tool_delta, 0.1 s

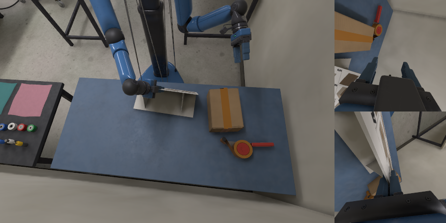R -85 817 433, 54 77 34, 16 -49 86, 7. L 315 662 501, 10 47 -88, 13 -88 -46, 65. Base. Camera 1067, -6 94 34, 100 6 0

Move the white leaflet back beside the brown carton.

R502500502500500500493 L500500500 B500500500
